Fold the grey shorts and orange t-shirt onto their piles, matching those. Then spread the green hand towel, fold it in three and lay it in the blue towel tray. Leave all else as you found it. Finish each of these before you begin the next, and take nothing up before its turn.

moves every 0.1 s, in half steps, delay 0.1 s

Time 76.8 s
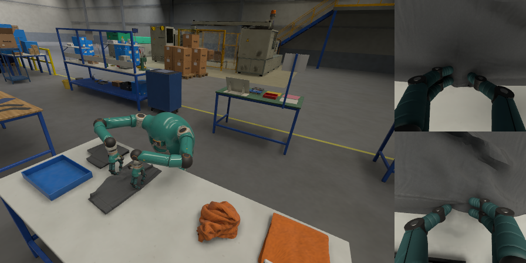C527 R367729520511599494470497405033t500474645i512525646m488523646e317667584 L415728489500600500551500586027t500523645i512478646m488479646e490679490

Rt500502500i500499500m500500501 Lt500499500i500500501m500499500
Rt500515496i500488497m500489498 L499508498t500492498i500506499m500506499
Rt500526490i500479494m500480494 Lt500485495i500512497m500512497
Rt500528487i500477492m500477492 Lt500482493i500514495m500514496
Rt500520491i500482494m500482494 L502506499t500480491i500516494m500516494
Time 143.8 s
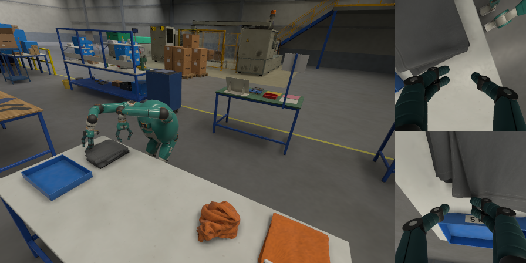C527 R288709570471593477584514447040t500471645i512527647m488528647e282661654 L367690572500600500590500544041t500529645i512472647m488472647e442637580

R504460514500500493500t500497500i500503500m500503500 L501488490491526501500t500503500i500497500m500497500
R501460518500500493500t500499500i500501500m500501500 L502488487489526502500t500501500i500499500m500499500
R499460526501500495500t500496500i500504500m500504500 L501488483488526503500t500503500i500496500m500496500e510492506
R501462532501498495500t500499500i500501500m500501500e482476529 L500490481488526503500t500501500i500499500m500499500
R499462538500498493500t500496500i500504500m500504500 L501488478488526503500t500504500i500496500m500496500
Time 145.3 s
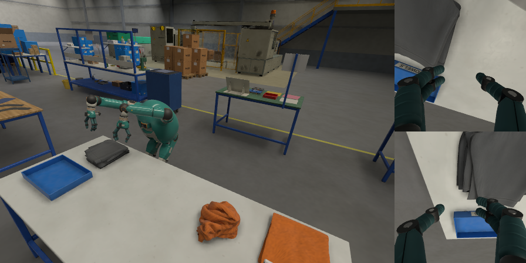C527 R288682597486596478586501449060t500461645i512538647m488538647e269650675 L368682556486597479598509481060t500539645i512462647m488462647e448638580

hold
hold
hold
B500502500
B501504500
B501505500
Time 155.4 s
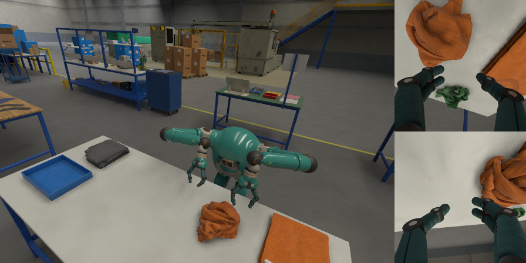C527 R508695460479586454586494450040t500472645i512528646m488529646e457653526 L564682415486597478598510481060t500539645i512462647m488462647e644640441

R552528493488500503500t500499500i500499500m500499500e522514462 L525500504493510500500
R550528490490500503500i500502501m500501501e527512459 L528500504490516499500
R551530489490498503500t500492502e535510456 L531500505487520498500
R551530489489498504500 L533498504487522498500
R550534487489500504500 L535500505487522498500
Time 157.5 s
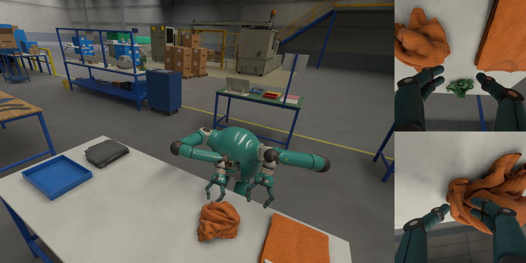C527 R533716450474574438587490452038t500472646i512527647m488527646e476665504 L582682417478591464586500449060t500539645i512462647m488462647e667645450

R493520488
R494518490i500499500
R494516490
R495512491
R497510495
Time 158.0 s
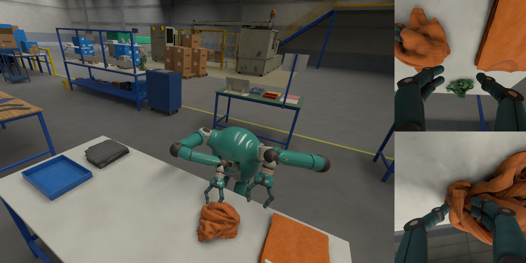C527 R531721447474574438587490452037t500472646i512526647m488527646e475668504 L582682417478591464586500449060t500539645i512462647m488462647e667645450

hold
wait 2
Rm500499500
Rt500502500i500499500
Rt500514496i500490498m500490498
Rt500525490i500481494m500481494
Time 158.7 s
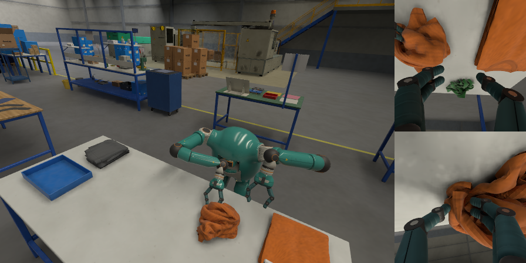C527 R531722447474574438587490452032t500476645i512524646m488525646e475669504 L582682417478591464586500449060t500539645i512462647m488462647e667645450

Rt500529487i500477492m500477492
Rt500520491i500482494m500482494
Rt500508498i500491498m500491498
Rt500505500i500493499m500493499
hold
Rt500511496i500489496m500489496
Rt500513494i500487495m500487495
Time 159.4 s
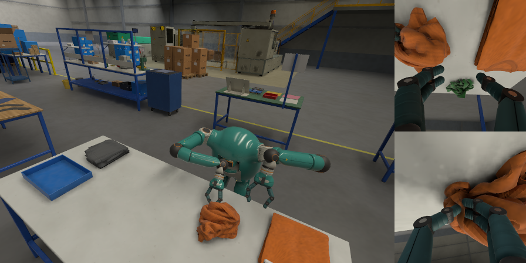C527 R531722447474574438587490452000t500494641i512511645m488511645e475669504 L582682417478591464586500449060t500539645i512462647m488462647e667645450

Rt500517491i500483493m500483493
Rt500519489i500481491m500481491
Ri500480491
Rt500520489m500481491
hold
Rt500520488m500480491
Ri500480490
Rt500520488
Ri500479490
Rm500480490
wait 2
Rt500521488
hold
R500488500
R501472502m500479490
R503454505499500503500e505462501
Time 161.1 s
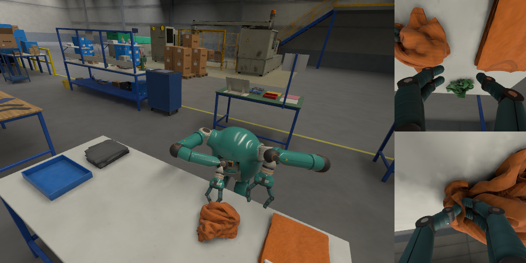C527 R531719447474574438587490452000t500494642i512510646m488511645e475667504 L582682417478591464586500449060t500539645i512462647m488462647e667645450

R502440508498500504500t500521487
R503428510498500504500i500479489
R501420509498500504500
R499414505496502505500
R499414505496502505500
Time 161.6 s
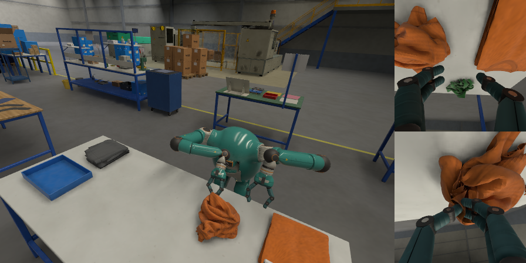C527 R531699449471571436587492452000t500495641i512509645m488509645e476654506 L582682417478591464586500449060t500539645i512462647m488462647e667645450

R496416505491502505500
R492418502488500507500e501452518
R489418502488500507500e500452521
R487416501488502507500e500452523
R484416500488502507500e501438534
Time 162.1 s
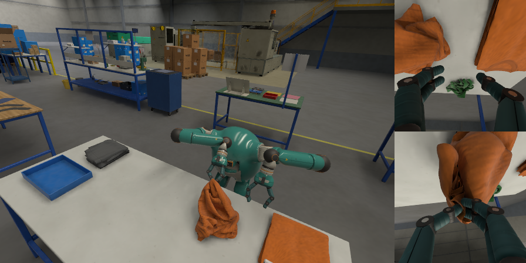C527 R529676449467563430587493452000t500495641i512509645m488509645e476642511 L582682417478591464586500449060t500539645i512462647m488462647e667645450

R484416500488500507500e499440538
R482416501488500507500e497454534
R479418500488500507500e497466530
R479416500486502508500e496468528
R479416500486502508500e496470528
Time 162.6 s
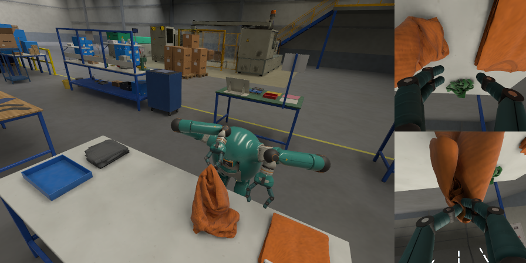C527 R523653449462552423588493452000t500495641i512509645m488509645e476629520 L582682417478591464586500449060t500539645i512462647m488462647e667645450

R479418503486500508500
R477418504488500507500
R478418506488500507500
R480418505488502507500
R481418507486502508500
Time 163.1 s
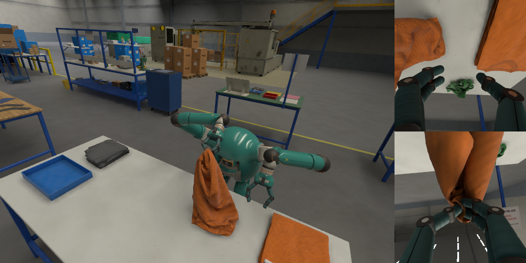C527 R517630450459540418588494453000t500495641i512509645m488509645e475623527 L582682417478591464586500449060t500539645i512462647m488462647e667645450

R482418508486500508500
R481420511488500507500
R480418514485500506500
R482420513486500508500
R479420512486502508500
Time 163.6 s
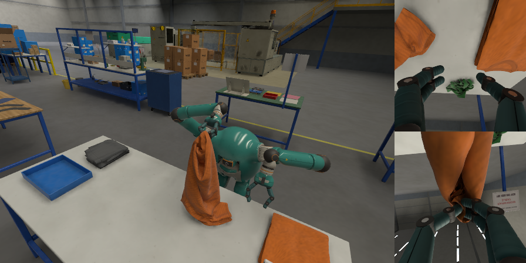C527 R512608453457527414588494453000t500495641i512509645m488509645e475618533 L582682417478591464586500449060t500539645i512462647m488462647e667645450

R479420512486502508500
R479420512486500508500
R478420513486500508500i500479490e500496507
R476418514485500506500e501502497
R476422514486500508500e503498501
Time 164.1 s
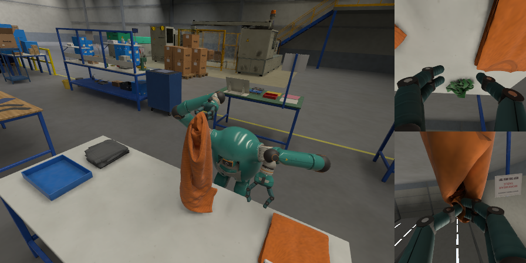C527 R506585457455513412588494454000t500495641i512509645m488508645e475616536 L582682417478591464586500449060t500539645i512462647m488462647e667645450

R477422516486502508500e503498498
R475418517486502508500e505496497
R474420515486500508500e507500492
R472420516486500508500e507498496
R472424516486500508500m500481490e510496494
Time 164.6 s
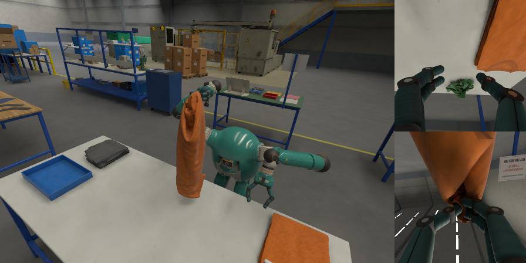C527 R499564461454500411589495454000t500495641i512509645m488508645e477615535 L582682417478591464586500449060t500539645i512462647m488462647e667645450

R473420518485500506500e513496490
R472422516485502506500e516496488
R472426516486502508500e515492494
R474434515488502507500e515494494
R479448512490500506500e511494496
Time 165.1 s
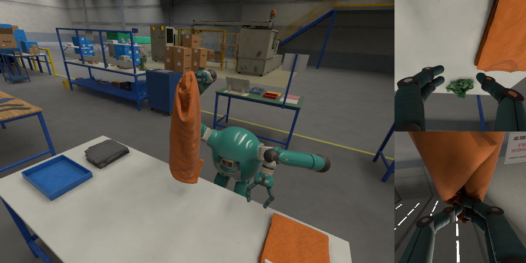C527 R491543465453487412588495454000t500495641i512509645m488508645e481613533 L582682417478591464586500449060t500539645i512462647m488462647e667645450

R486464508493500504500
R492478507495500503500
hold
hold
hold
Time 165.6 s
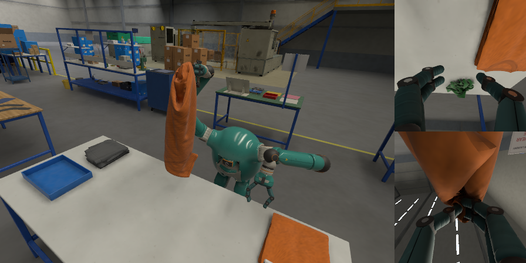C527 R489538466454483413589495454000t500495641i512509645m488508645e482612533 L582682417478591464586500449060t500539645i512462647m488462647e667645450

hold
hold
hold
hold
hold
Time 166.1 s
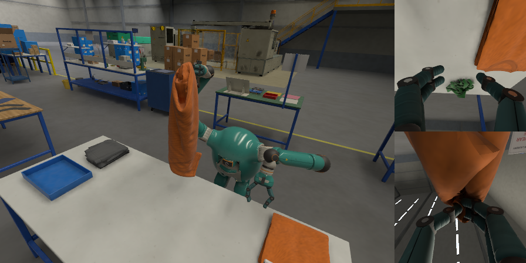C527 R489538466454483413589495454000t500495641i512509645m488508645e482612533 L582682417478591464586500449060t500539645i512462647m488462647e667645450

E498499
E484490
E464476
E450467
E456471
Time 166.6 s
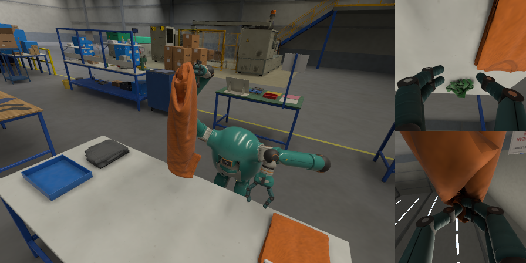C527 R489538466454483413589495454000t500495641i512509645m488508645e482612533 L582682417478591464586500449060t500539645i512462647m488462647e667645450

hold
hold
hold
hold
hold
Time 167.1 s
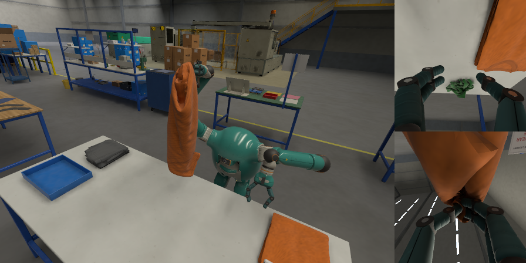C527 R489538466454483413589495454000t500495641i512509645m488508645e482612533 L582682417478591464586500449060t500539645i512462647m488462647e667645450

hold
hold
hold
hold
hold
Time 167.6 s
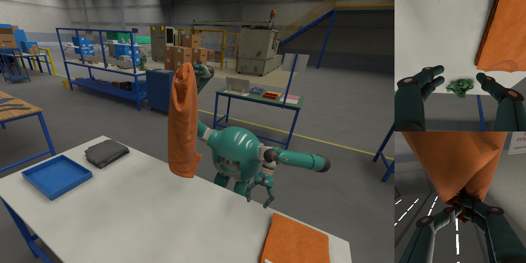C527 R489538466454483413589495454000t500495641i512509645m488508645e482612533 L582682417478591464586500449060t500539645i512462647m488462647e667645450

hold
hold
hold
hold
hold
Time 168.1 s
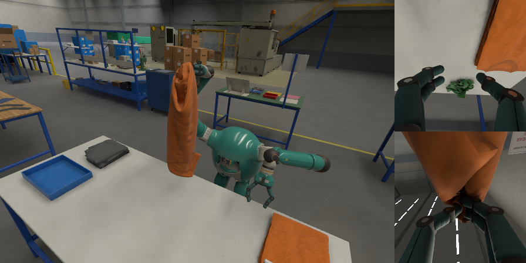C527 R489538466454483413589495454000t500495641i512509645m488508645e482612533 L582682417478591464586500449060t500539645i512462647m488462647e667645450

hold
hold
hold
hold
hold
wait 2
